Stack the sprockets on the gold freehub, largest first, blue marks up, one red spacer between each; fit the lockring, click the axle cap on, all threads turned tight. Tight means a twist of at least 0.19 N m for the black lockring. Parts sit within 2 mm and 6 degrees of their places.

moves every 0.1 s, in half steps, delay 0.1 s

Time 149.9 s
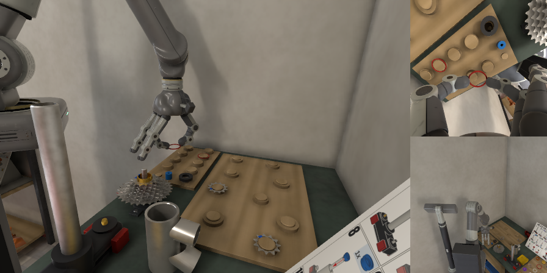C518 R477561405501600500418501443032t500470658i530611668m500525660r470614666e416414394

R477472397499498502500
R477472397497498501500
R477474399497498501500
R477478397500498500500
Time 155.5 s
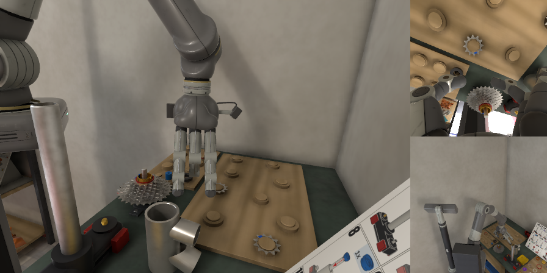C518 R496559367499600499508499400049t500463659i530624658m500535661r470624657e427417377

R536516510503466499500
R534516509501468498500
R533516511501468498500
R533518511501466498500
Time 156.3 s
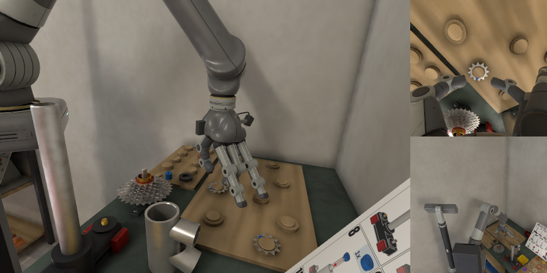C518 R510568371499600500554501416049t500463659i530624658m500535661r470624657e440426374

hold
hold
R496500498500500500500
hold
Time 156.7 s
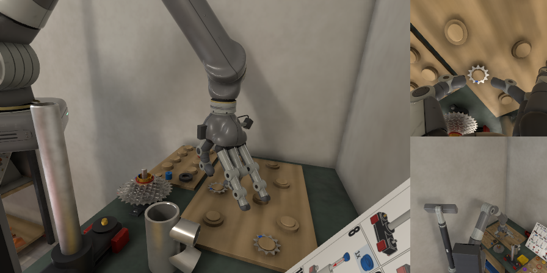C518 R510570372500600500556500417049t500463659i530624658m500535661r470624657e442427374

R498508499
R498520499
R496526498
R498522499
R498514499
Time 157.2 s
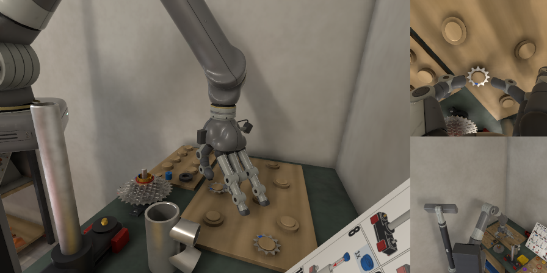C518 R510573371499600500556501417049t500463659i530624658m500535661r470624657e444429373

R498508499
hold
hold
Rt500505499m500495499
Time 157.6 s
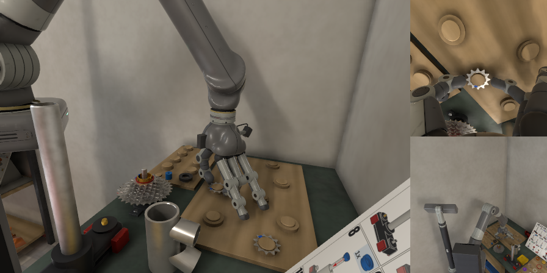C518 R510575371499600500556501417049t500463659i530624658m500535661r470624657e445430373

hold
hold
Rt500504500m500495500
Rt500505500m500495500
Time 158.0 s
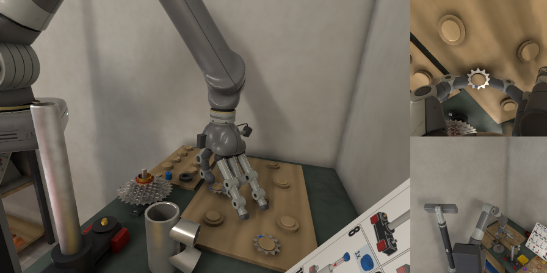C518 R510575371500600500556501417041t500467658i530624658m500531660r470624657e445430373

Rt500502500m500499500
Rt500503498i500497502m500496498r500496503
Rt500504498i500493506r500493506
Ri500492506m500495498r500492506
R498500499i500492506r500492506
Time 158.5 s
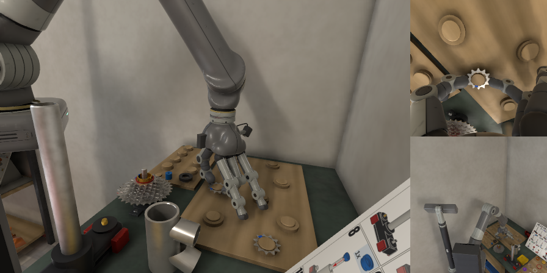C518 R510575371500600500556500417039t500468658i530621660m500530660r470621660e445430373

R498498499i500492506r500492506
Ri500492505r500492505
R498496499i500492505r500492505
R498492499i500492505r500492505
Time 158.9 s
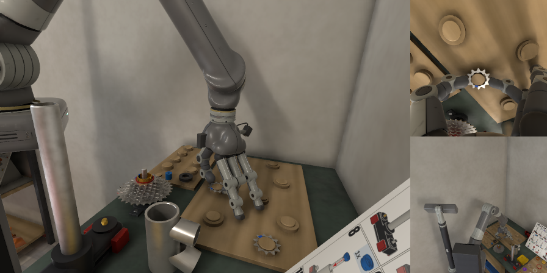C518 R510574371500600500556500417039t500468658i530611668m500530660r470611668e444430373

R494482499500502500500i500492504r500493504
R487468495500506500500
R469456490500514500500
R445450484500526500500i500499501r500498501
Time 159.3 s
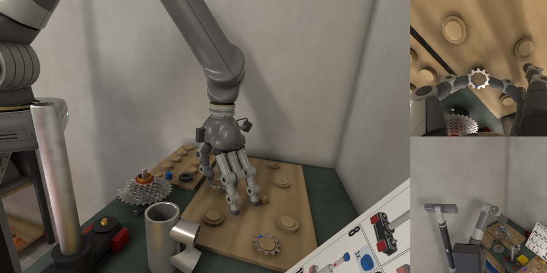C518 R509570371500600500554500416039t500468658i530601673m500530660r470602673e441427374

R423450479500534500500
R411452475500536500500
R408456474500536500500
R404460472499536502500
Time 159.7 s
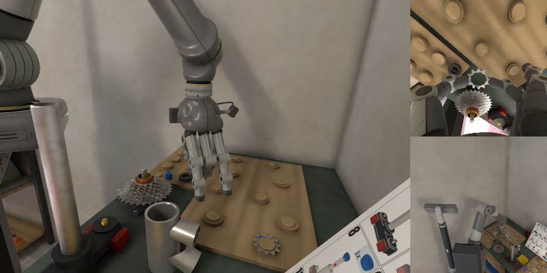C518 R494559367501600500533500406039t500468658i530600674m500530660r470601673e426417375

R404468472501536503500
R409480472501536503500
R425502476499536502500
R451530485499534502500
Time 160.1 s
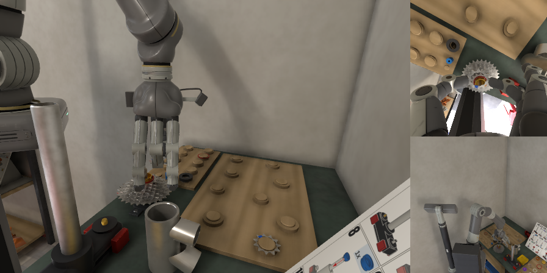C518 R474552361501600501506500400039t500468658i530600674m500530660r470600673e407409375

R477542492499526502500
R491538495499512502500
R496522498
R498510499500500500500
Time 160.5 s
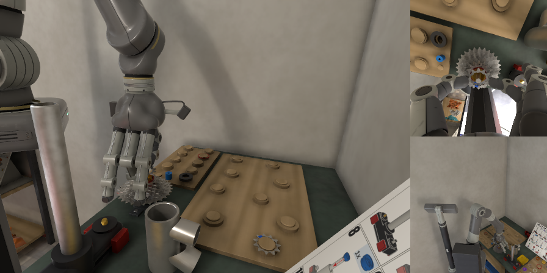C518 R467559359500600500487500401039t500468658i530600674m500530660r470600673e409410375

hold
R498500499
hold
R498502499500500504500
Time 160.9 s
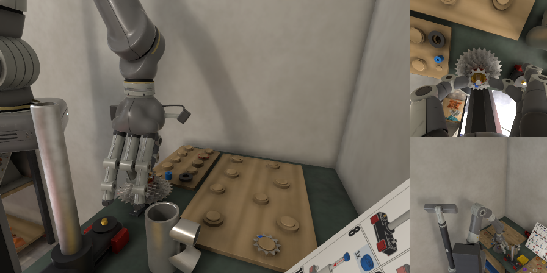C518 R467560359500600500487500401039t500468658i530600674m500530660r470600673e410410375

R501504498501500514500e538514493
R503506499501500514500
R501508498501500507500
R497506501
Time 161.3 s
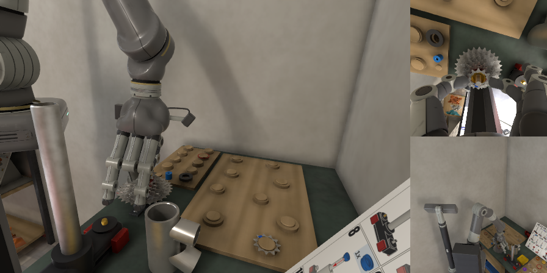C518 R468560359493600500487499401039t500468658i530600674m500530660r470600673e414412374

R496504500499500497500
R494504499499500493500
R494502499499500488500
R496502500499500488500
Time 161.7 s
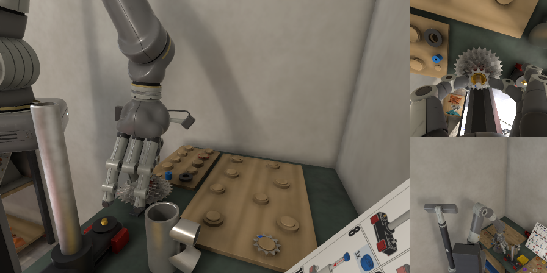C518 R467561359494600500487499401039t500468658i530600674m500530660r470600673e413412374

R498502499499500493500
R498502499500500496500
hold
hold
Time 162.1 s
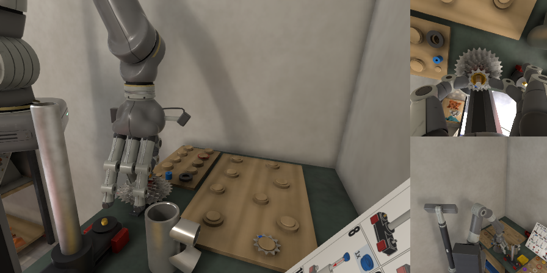C518 R467561359500600500487500401039t500468658i530600674m500530660r470600673e411411374

hold
R498504499
R498506499
hold
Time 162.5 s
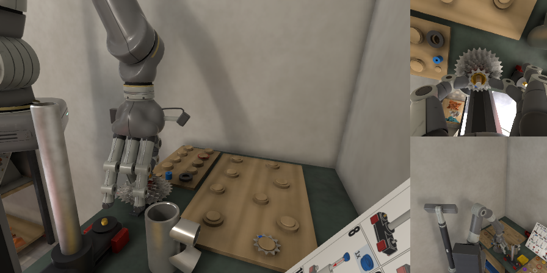C518 R467562359500600500487500401039t500468658i530600674m500530660r470600673e411411374

R498504499t500502499m500496499
Rt500501500m500499500
Rt500499500m500501500
Rt500497500m500502500
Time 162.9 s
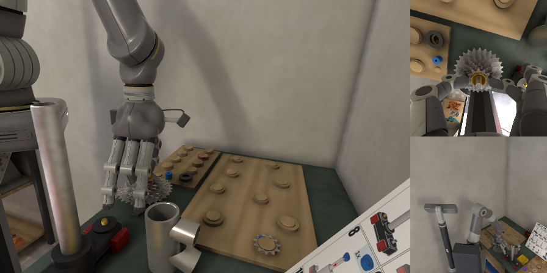C518 R467562359500600500487500401039t500468658i530600674m500530660r470600673e411411374

Rt500496500m500504500
Rt500496500i500503498r500503498
Ri500514492r500513492
Ri500518489r500516490
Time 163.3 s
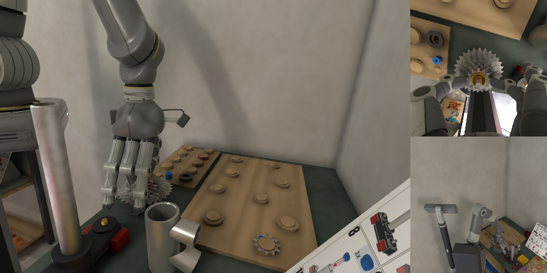C518 R467562359500600500487500401046t500464658i530602673m500534660r470602672e411411374

Rt500499501i500516489m500501501r500514491
R498500499t500499501i500511491r500511492
R498494499i500507494r500508493
R498482499i500505496r500506495
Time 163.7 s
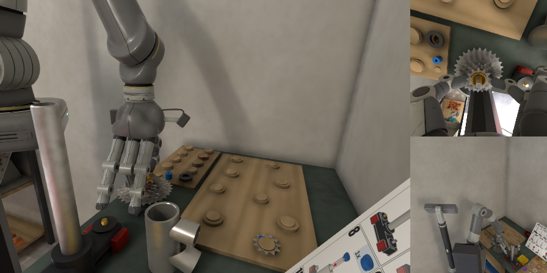C518 R467562359500600500487500401049t500463659i530621660m500535661r470620661e411411374

R499468502500498500500r500504497
R509462521500488500500t500502499i500499501m500496499r500500501
R524464544500480500500i500500499m500498499r500501500
R537484567499476502500i500499500m500497499r500499501
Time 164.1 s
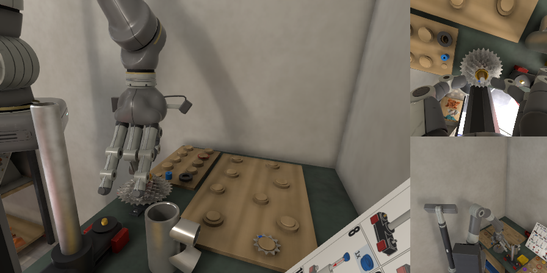C518 R469555362501600500493500400047t500464659i530624658m500534661r470624658e405409375

R545506583500474500500i500502498m500500499r500501499
R548518589502472501500i500505496
R546520588502472501500i500505496
R544520587501474498500
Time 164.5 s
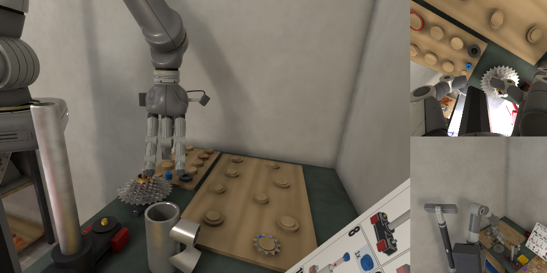C518 R479555381500600499513499401045t500465658i530623658m500533660r470624658e411411379

R544522587501474498500
R545522590503474499500i500501499
R546522588503474499500
R545522585501474498500
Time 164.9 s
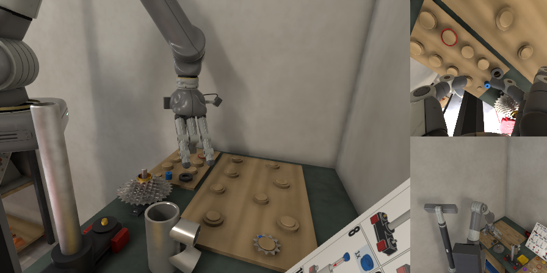C518 R490560400500600500533500406045t500465658i530623658m500533660r470623658e422416385

R545522582501474498500
R539522575501474498500
R532524560501474498500
R518528539503478499500
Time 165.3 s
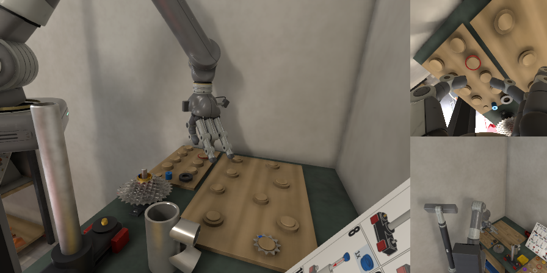C518 R499565418500600499551500414045t500465658i530623658m500533660r470623658e433422393

R509530518503484499500
R503520504501492498500
hold
R498500499
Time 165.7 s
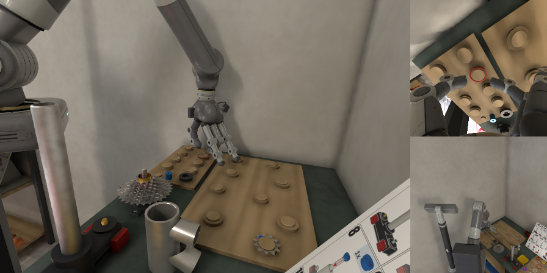C518 R501570422500600500560500420045t500465658i530623658m500533660r470623658e438427395

hold
hold
hold
R498514499
R497526496
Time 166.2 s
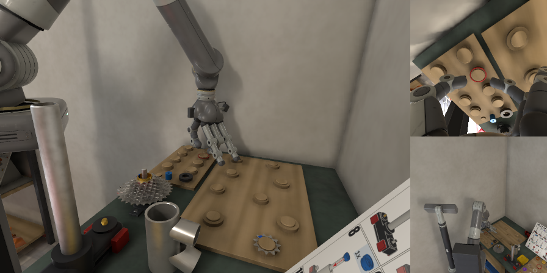C518 R501570422500600500560500420045t500465658i530623658m500533660r470623658e438427395

R497526496e527520501
R498518499
R498510499
R497506501
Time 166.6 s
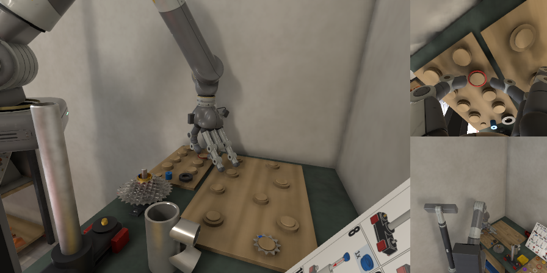C518 R502575422500600500560500420045t500465658i530623658m500533660r470623658e442429395

hold
hold
Rt500502500m500496501
Rt500510500m500490501
Rt500507500m500490500
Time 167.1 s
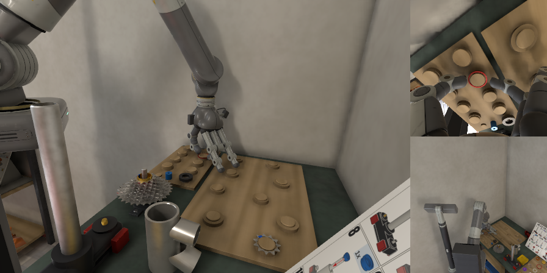C518 R501575422500600500560500420044t500465658i530623658m500532660r470623658e442429395

Rt500505500m500495500
Rt500499499m500499499r500501499
Rt500500499i500499501m500497498r500499501
Ri500497503r500497503
